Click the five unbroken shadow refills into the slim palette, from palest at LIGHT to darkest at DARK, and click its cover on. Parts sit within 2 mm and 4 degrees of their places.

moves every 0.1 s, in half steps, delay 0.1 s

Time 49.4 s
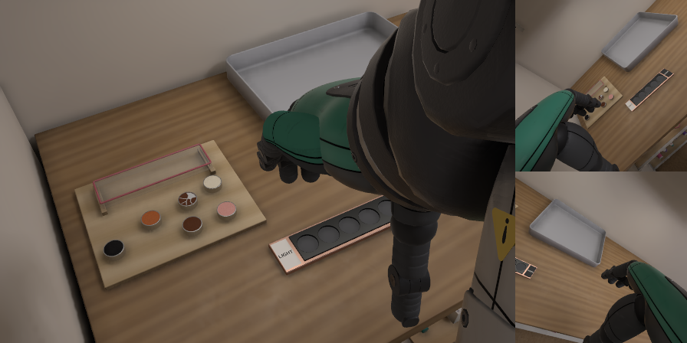C546 R597562348499600500472500596096t515488623i521606624m504606625r487607622l472604602e687538331 L515564295500600500528500404096t515512623i521394624m504394625r487393622l472396602e511584224

hold
B503499500
B509497500
R500500503 L500500503 B518495500
B526493500
B532491500
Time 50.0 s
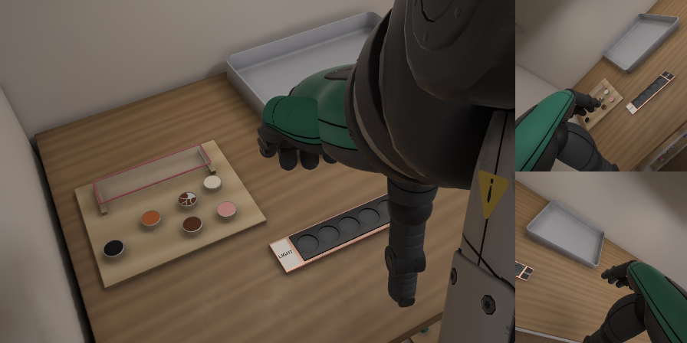C546 R597561354499600500472500596096t515488623i521606624m504606625r487607622l472604602e686538338 L515564302500600501528501404096t515512623i521394624m504394625r487393622l472396602e511584231

B534490500
B533490500
B529491500
B523493500
B514496500
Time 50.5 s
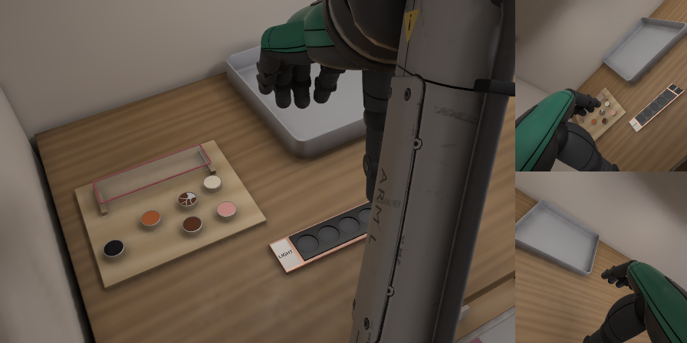C546 R597562372499600500472500596096t515488623i521606624m504606625r487607622l472604602e687538355 L515564320500600500528500404096t515512623i521394624m504394625r487393622l472396602e511584247

hold
hold
hold
hold
hold
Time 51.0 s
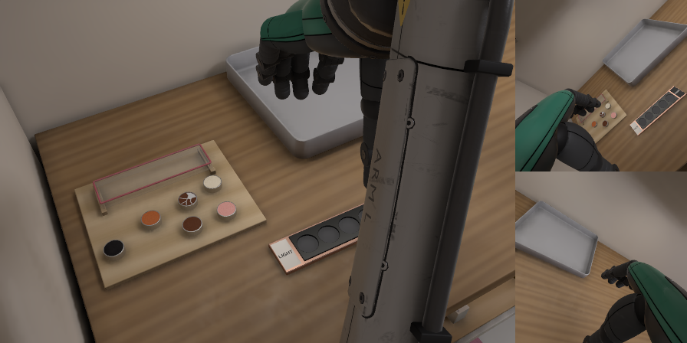C546 R597562373499600500472500596096t515488623i521606624m504606625r487607622l472604602e686538356 L515564320500600500528500404096t515512623i521394624m504394625r487393622l472396602e511584248

hold
hold
hold
hold
Li499500500m500513500r500505501
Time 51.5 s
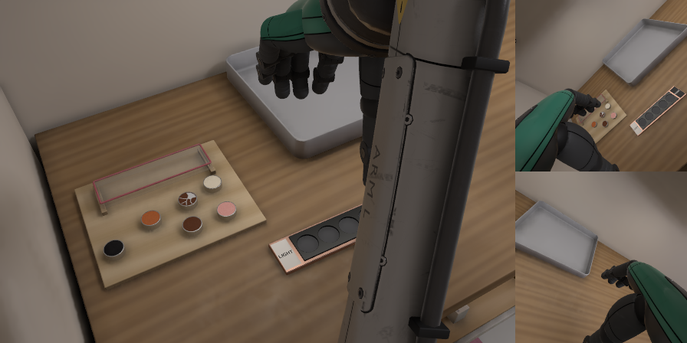C546 R597562373499600500472500596096t515488623i521606624m504606625r487607622l472604602e686538356 L515564320500600500528500404096t515512623i521394624m504394625r487393622l472396602e511584248

Li496500500m500539491r500528499l501515506
Li495500500m501556468r501560478l505546502
Li495500500m502546454r502558452l507563477
Lm502522460r504534448l506547454
Lr502508467l504518458
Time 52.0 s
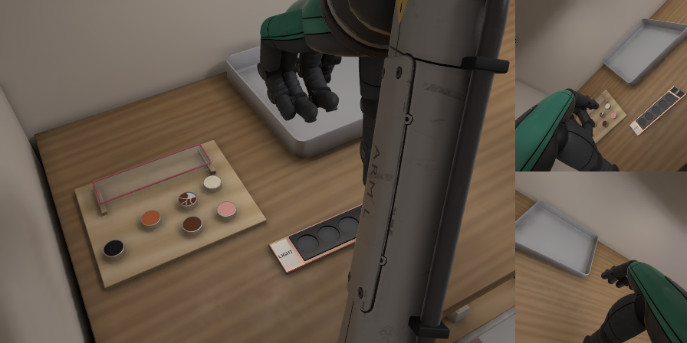C546 R597562373500600500472500596096t515488623i521606624m504606625r487607622l472604602e686538356 L515564320500600500528500404072t515512623i515395624m506455581r490460578l478461582e511584248

Li500499500l500500480
Lr500499497l501500496
Ll501500498
L500500500r500500499
L498502503500498500500l500499498
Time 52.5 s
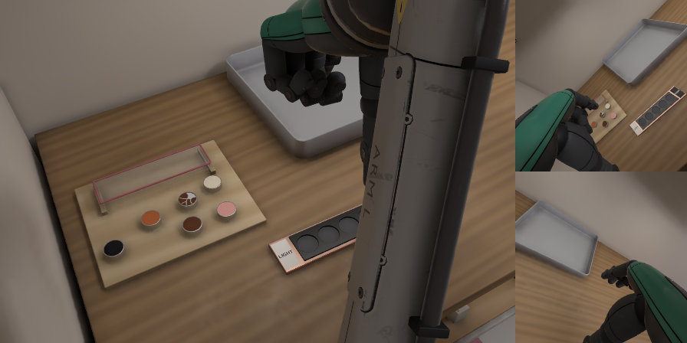C546 R597562373500600500472500596096t515488623i521606624m504606625r487607622l472604602e686538356 L515564320500600500528500404071t515512623i515395624m506456575r490460566l479461561e511584248

L494508511500492497500
L489516522498486496500
L483526530496478495500
L480532537495474494500
L476538542496470495500e493504520
